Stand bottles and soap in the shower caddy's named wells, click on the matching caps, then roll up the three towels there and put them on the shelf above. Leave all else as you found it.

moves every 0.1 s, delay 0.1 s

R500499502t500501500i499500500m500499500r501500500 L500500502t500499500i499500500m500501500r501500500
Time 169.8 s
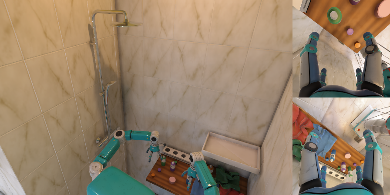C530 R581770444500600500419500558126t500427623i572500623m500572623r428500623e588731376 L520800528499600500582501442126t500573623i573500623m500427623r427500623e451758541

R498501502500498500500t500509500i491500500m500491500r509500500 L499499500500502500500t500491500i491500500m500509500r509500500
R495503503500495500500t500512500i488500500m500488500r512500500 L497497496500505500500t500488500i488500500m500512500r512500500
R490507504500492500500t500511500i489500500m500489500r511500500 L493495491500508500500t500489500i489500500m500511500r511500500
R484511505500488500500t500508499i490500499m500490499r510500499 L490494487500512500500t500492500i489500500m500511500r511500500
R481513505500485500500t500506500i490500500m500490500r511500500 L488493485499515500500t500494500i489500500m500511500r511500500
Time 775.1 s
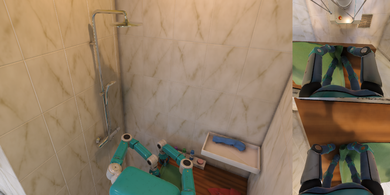C530 R546834538512599493527490404039t500471623i529500623m500524627r489500624e578781481 L522835496513599494404511473035t500529623i529500623m500480626r492500623e461774547

Rr506500498
Rm500494499r506500498
hold
Rm500493499
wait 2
R500501501m500493498 L498501499
R499500500m500492498
L499500499
hold
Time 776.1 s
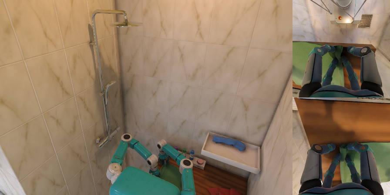C530 R546834538512599493527490404038t500471623i529500623m500523627r493500623e578781481 L522835496513599494404510473034t500529623i529500623m500481626r492500623e461774547

R500500500 L499500499
R500499500 Lm500506498
L499499499
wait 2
L499500499m500506498
hold
R499499501501500500500 L498499500500500501500
R498497503502500501500 L497497502501500502500
R498494504502500503500 L498494502502500504500
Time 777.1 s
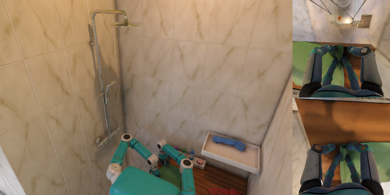C530 R546834538512599493527490404038t500471623i529500623m500523627r493500623e578781481 L521835496511599494404509473032t500529623i529500623m500483626r492500624e461773547

R500490503503500506500 L500490501503500505500
R504489500505500508500m500492498 L503489498504500507500m500506498
R507489496505500509500 L506490496505500509500
R509492494505500510500 L509493494505500510500
R510494494506500511500m500492498 L511495493506500511500
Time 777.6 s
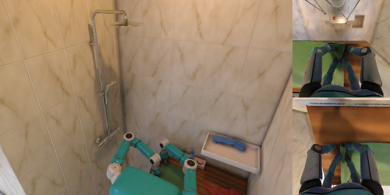C530 R547830539499600501527501404037t500471623i529500623m500522627r493500623e589781478 L523830496499600501404499473031t500529623i529500623m500484625r492500624e472768543

R512496493506500511500 L511497492506500511500
R512497493506500511500m500492498 L511498492506500511500
R511498493506500512500m500492498 L511499493507500511500m500506498
R511499493506500512500m500492497 L512500493507500511500
R512501493506500511500m500492497 L512501493506500511500
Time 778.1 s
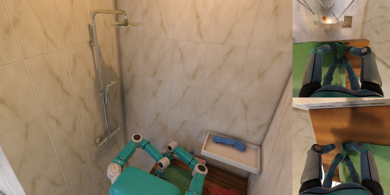C530 R552829536479597512525518405032t500471623i529500623m500517626r494500622e606787470 L528830493478597512406482472030t500529623i529500623m500485625r492500624e490765533

R511502493506500511500m500491497 L510503493506500510500
R511503494505500510500m500492497 L510504493505500509500e525500479
R510504494504500509500m500492497 L510505493505500509500e522497479
R508504495503500507500m500491497e511516486 L508504495504500506500e518495482
R506503496503500504500 L505503496502500504500e512494486
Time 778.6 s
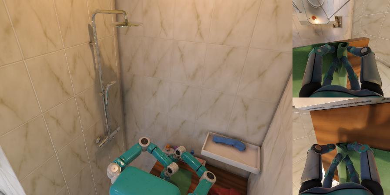C530 R558831533462590521521531407031t500471623i529500623m500516626r494500622e616796461 L534832490461590522410469470030t500529623i529500623m500485625r491500624e502764522

R502502498502500502500 L502501498501500502500m500506498
Rm500491496
R500499500 L500499499
L500499499m500506498
hold
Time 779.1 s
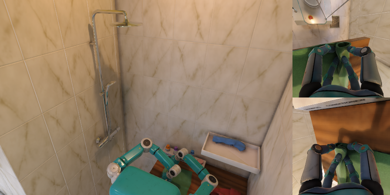C530 R559832532459588523520534408031t500471623i529500623m500516626r494500622e617797459 L535833489459588523411467469030t500529623i529500623m500485625r491500624e503763520

Rt500505500i495500500m500496497r495500501 Lt500495500i495500500m500501498r498500499
R500498499t500497500i502500500m500518495r470500500 L500499499t500502500i502500500m500481497r473500498
R501498498m500521494r465500499 L501499498m500478496r470500497
R502498498 L502498498i504500500
R502498498499500499500m500507500r492500500 L502497498500500499500t500502500m500493500r492500500
Rm500500502r503500501 Lm500500501r502500501
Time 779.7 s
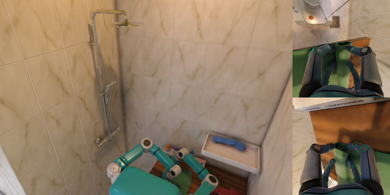C530 R560832532460588523520533408051t500469623i531500623m500534621r463500622e618797459 L536833489459588523411467469051t500530623i530500623m500466622r465500621e504763520

Rm500497502 Lm500503501
R499498499500500499500r504500501
hold
hold
R500495499499500498500r501500500 L500495499498500497500
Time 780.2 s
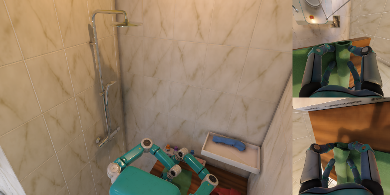C530 R560832532461589523520532408050t500468623i531500623m500532623r468500623e618796459 L536832489460589523411468469049t500531623i531500623m500469623r468500623e504763520

R501491499497500495500 L500490499497500494500
R500486499495500491500 L500485499495500491500
R500483499494500489500 L500482499494500489500
R497484500494500488500 L497484500493500488500
R494489502493500487500 L494488502493500488500
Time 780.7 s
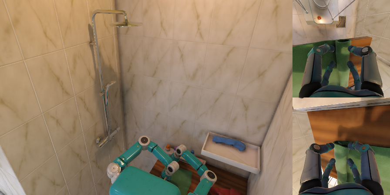C530 R561826531473595515524522405049t500468623i531500623m500532623r469500623e613787465 L536826488473595515407478472049t500531623i531500623m500469623r469500623e496759527

R491493504493500487500 L491492504493500488500
R490495504494500487500 L489495505493500488500
R490497504494500487500 L489497505494499487500
R490499504493500487500 L489499504494499487500
R490502505493500487500 L489502504493500488500
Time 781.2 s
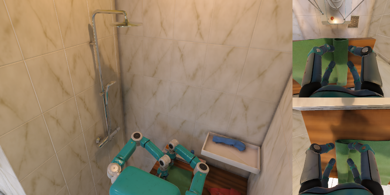C530 R556824534499600501527501404049t500468623i531500623m500532623r469500623e598778475 L531824491499600502404499472049t500531623i531500623m500469623r469500623e480760538

R491504504494500488500 L490503504493501489500
R493503503495500490500 L492503503495500491500
R495502501497500493500 L495502501497500493500
R497500500 L498501500498500496500
R499499500500500499500
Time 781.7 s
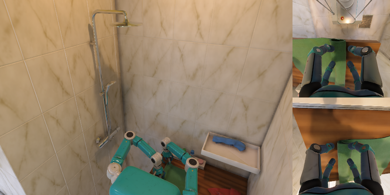C530 R553825535514599493526489404049t500468623i531500623m500532623r469500623e586776479 L528826492513599493404511472049t500531623i531500623m500469623r469500623e468765544

hold
hold
R500501499t500503500i498500500m500497500r503500500 L499501499t500498500i498500500m500503500r503500500
R500505498t500504499i493500498m500494499r507500498 L499504498t500496499i495500499m500504499r504500499
R501509498499500499500t500502500i498500500m500498500r502500500 L499509497499500499500t500498500i498500500m500502500r502500500
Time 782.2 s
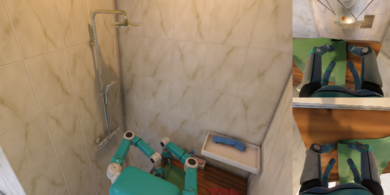C530 R553826535514599493526489404047t500470623i530500623m500530623r470500623e586777479 L528827492514599493405511472047t500530623i530500623m500470623r470500623e468766544

R501512498t500504499i492500498m500494498r507500498 L499512496t500496499i495500499m500505499r504500499
R500513498t500500501i502500501m500501501r498500501 L499514497t500492498i489500497m500511497r511500497
R500513498 L500513497t500501501i501500501m500499501r499500501
R500510498 L501510498t500504501
R500506499500500499500 L500507499r494500502e500502501
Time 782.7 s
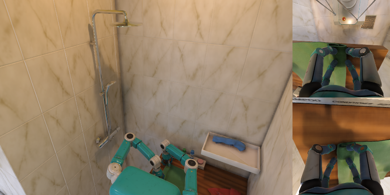C530 R554833534515599492526488404043t500472623i528500623m500528623r472500623e586780479 L528834491514599492405512472036t500525623i524500622m500476622r475500622e469771544

Li504500501
R500500499 Li505500501m500497501
Lm500496501
Rm500502500 Li506500501
Lm500503501r503500501
hold
Lr503500501
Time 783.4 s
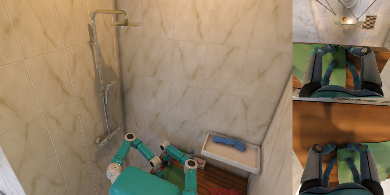C530 R554834534516598492526488404043t500471623i529500623m500528623r471500623e586781479 L528835491515599492405512472041t500529623i528500623m500475623r473500624e469771544

Rm500502501 Lm500504501r503500501
Lr503500501
Lr503500501
Rm500502501 Lm500504500r504500500
Lm500504500r504500500
Rm500503501
Lm500504500r504500500
Lm500504500
Lr504500500
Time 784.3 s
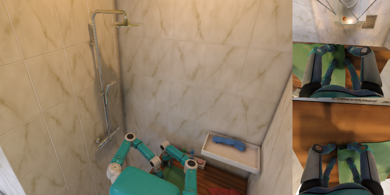C530 R554834534516598492526488404044t500471623i529500623m500529623r471500623e586781479 L529835491515598492405512472037t500529623i530500623m500478625r481500625e469771544

Lm500504500r504500500
Rm500496501r505500501 Lr504500500
Rr504500501 Lm500504500r504500499
Rr504500501 Lm500504500r505500499
Rm500496501r504500501 Lr505500499
R500500500m500496501r504500501 Lm500505500r505500499
Rr504500501 Lr505500498
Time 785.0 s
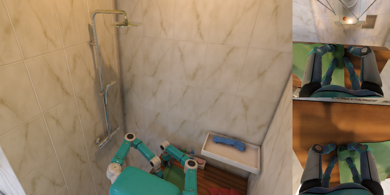C530 R554834534516598491526487404042t500471623i529500623m500527625r477500625e586781479 L529835491515598492405513472036t500529623i530500623m500479626r487500625e469770544

Rm500496501r504500501 Lm500506499r506500498
Rr504500501 Lm500506498r506500498
Rr505500500 Lm500507498
Rm500496501r506500499 Lr504500498
Rr507500498 Lr503500499
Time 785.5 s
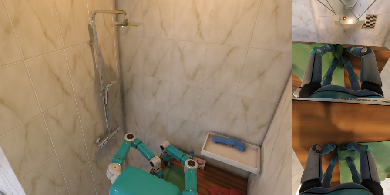C530 R554834534516598491526487404041t500471623i529500623m500526627r482500626e586780479 L529835491516598492405513472034t500529623i530500623m500481626r493500623e469770544

Rm500495500r507500498
Rm500494499r507500498 Lm500506499
Rm500493499r507500498
Rr507500498
Rr507500498 Lm500507498
Rm500493499r507500498
Rm500492499r506500498
hold
Rm500492498r504500498
Rm500491498
R500502501r504500498 L499502500
R500501501 L499501500
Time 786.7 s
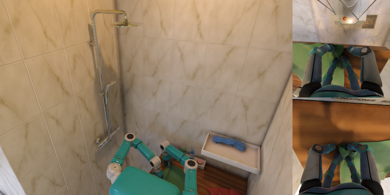C530 R554834534516598491526487404039t500471623i529500623m500524628r491500624e586780479 L529834491515598492405513472033t500529623i531500623m500483626r494500623e469770544

hold
R500501501m500491498 Lm500507498
hold
R500500500m500491497 L499500500
Rm500491497
Lm500507498
Rm500492498
hold
Lm500507497
hold
R498500502501500501500m500491498 L497500500
R496500503 L495500502m500507498
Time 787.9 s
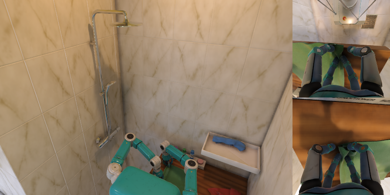C530 R554833534516598491526487404037t500471623i529500623m500522627r492500624e586780479 L529834491515599492405512472031t500529623i531500623m500485626r494500622e469770544

R493499505502500501500 L492499504501500502500
R490499507502500502500m500490497 L490498505
R489498507502500503500 L489498506501500503500
R488498508502500503500 L488498507501500503500m500508497
R488497508502500502500m500491497 L488497507501500502500
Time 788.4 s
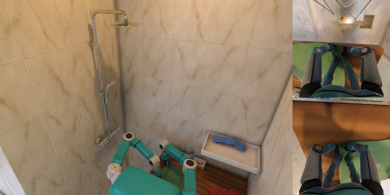C530 R550833537512599493527490404035t500471623i529500623m500520627r492500624e582780480 L525834494512599493404510472031t500529623i531500623m500485626r493500623e465769546

R488497507502500502500m500491497 L488497506501500502500
R492494505503500504500m500491497 L492495504502500504500
R498490501504500506500m500491497 L497491501504500506500m500508497
R505489498504500508500 L504489497505500508500
R509490495505500509500m500492497 L508491494505500509500
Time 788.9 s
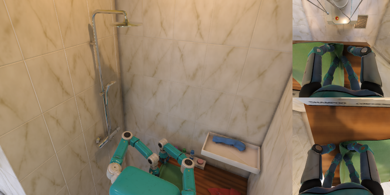C530 R546830539505600498527497404030t500471623i529500623m500515626r493500623e584779480 L521831497505600498404504472030t500529623i531500624m500486626r493500623e466765545

R511492493506500510500m500491497 L510493493505500510500m500508497
R512494492506500511500 L512495492506500511500
R512496493506500511500 L512497492506500511500
R513498493506500511500m500491496 L512498492506500511500
R512499493506500511500 L512499492506500511500
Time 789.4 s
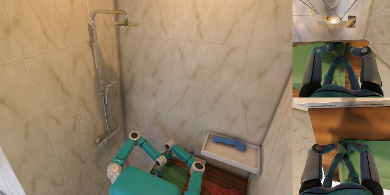C530 R552828536484598510526514404029t500471623i529500623m500514626r493500623e602784473 L527829493483598509405487472029t500529623i531500624m500486626r493500623e484761536

R512500493506500511500m500491496 L512501492506500510500
R512501493505500511500e524519482 L511502492506500510500
R512502493505500510500 L511503492505500510500
R512504493505500509500 L511504493505500509500
R511505494504500508500 L511505494505500508500
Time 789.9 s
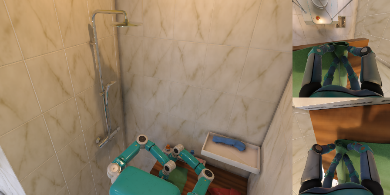C530 R558829533468593519523527406029t500471623i529500623m500514626r492500623e615793463 L532830490467593518408473470029t500529623i531500624m500487626r492500623e499762525

R509505495503500507500 L508505494504500506500
R506503496503499505500 L506504495502500504500
R503501498 L503502497501500502500
hold
hold
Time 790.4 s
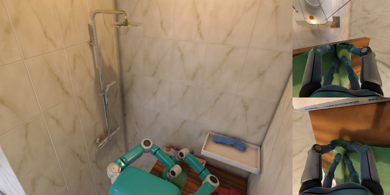C530 R561832531459588523521533408029t500471623i529500623m500514626r492500624e619797458 L536832488459588523411467469029t500529623i531500624m500487626r492500624e504764520

R500499499
Rt500502500i497500500m500494497r500500499 Lt500498500i497500500m500506497r500500499
Rt500498500i501500500m500519497r473500499 L500499499t500502500i500500499m500479496r473500498
R501499499t500496500i504500500m500524495r467500497 L501499498t500503500m500475494r468500497
R502498498i504500500m500524495r469500497 L502498498i502500500m500476496r471500498
R502497498499500499500m500509499r489500499 L502497499500500499500t500502500m500491500r490500500
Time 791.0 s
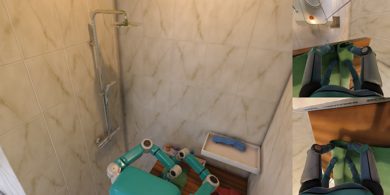C530 R562832531459588523521533408050t500469623i531500623m500532622r466500622e619797458 L536832488459588523411467469050t500531623i531500623m500467621r466500621e504764519

Rm500500502r501500502 L501497499m500500502r501500501
R499498499r506500502 L500498499499500499500t500496499i495500499m500504501r506500501
Rm500497501 Lt500491497i488500496m500511498r512500498
Lt500486496i481500493m500517495r517500495
Lt500492498i489500496m500510497r510500497
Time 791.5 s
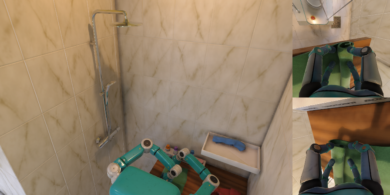C530 R562831530460589522521532408051t500468623i532500624m500533623r467500623e619796458 L537832488460589522411468469036t500523621i521500620m500474621r474500621e504764520

Lt500497500i497500500m500503500r503500500
Lt500501502i503500503m500497502r497500502
Lt500502502i504500503m500496502r496500502
Li503500502m500497502r497500502
hold
Lm500498501r498500501
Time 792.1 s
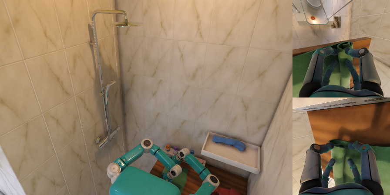C530 R562831530460589522521532408051t500468623i532500624m500533623r468500623e619796458 L537832488460589522411468469034t500522622i521500621m500474622r474500622e504764520

R500496499500500498500 L499497499500500499500t500501501i502500501
R500493499498500496500 L500493499499500496500m500498501r498500501e496493503
R500488499496500493500 L500487499497500493500e489489509
R500483499495500490500 L500482499494500490500e485489513
R499483500494500488500 L499482500493500488500t500509500i510500501m500495500r495500500
R495484502494500487500 L496485501493500487500m500495500r495500500
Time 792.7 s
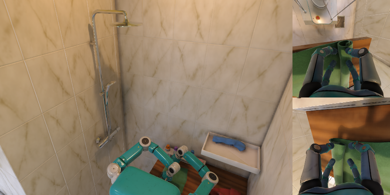C530 R563826530471594517524524406051t500468623i532500624m500532623r468500623e616787463 L537826488471594516407477471037t500523623i522500622m500473623r473500623e498759525

R491490503493500487500 L491490502493500488500
R489494504493500487500 L489493505493500488500
R488497505493500487500 L488496505493500488500
R488498505494500487500 L488498505494500488500
R489500505494500487500 L488500504494500488500
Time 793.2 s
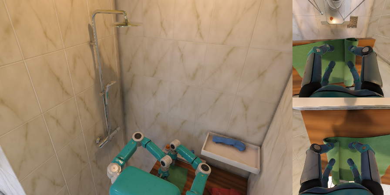C530 R558822532494600503528505404051t500468623i532500624m500532623r468500623e601778474 L533823490494600503404495473050t500532623i532500623m500468623r468500623e482760537

R489503505494500487500 L488503504493500487500
R490504505494500489500 L490504504494500489500
R492503503496500492500 L492502503496500492500
R496501501498500495500 L496500501497500495500
hold
